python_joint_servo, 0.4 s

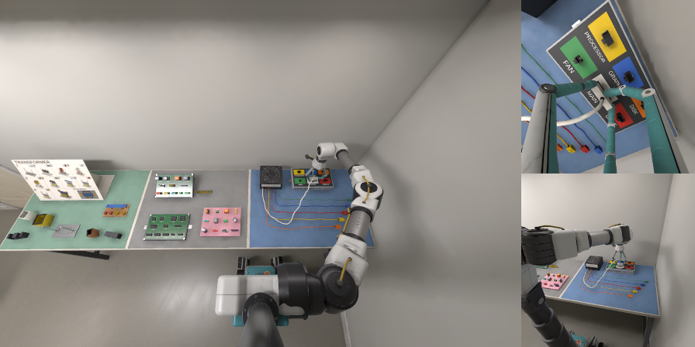R joints 77 39 -104 46 -81 68 -112, 650 -355 80, -1 0 -100, 47 -89 0, 33, tips 0 -31 198, -2 -2 190, -26 24 198. Torso joints 543. Base. Camera 36 -2 1199, 50 0 -87, -1 -100 0
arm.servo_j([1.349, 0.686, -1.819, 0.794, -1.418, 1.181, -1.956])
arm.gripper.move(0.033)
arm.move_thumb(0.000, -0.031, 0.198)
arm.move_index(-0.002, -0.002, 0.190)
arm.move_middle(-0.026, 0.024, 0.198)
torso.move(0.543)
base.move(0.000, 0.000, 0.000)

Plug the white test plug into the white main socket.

arm.servo_j([1.318, 0.691, -1.816, 0.778, -1.413, 1.156, -1.961])
arm.gripper.move(0.018)
arm.move_thumb(0.000, 0.001, 0.188)
arm.move_index(-0.009, -0.006, 0.186)
arm.move_middle(0.012, -0.007, 0.183)
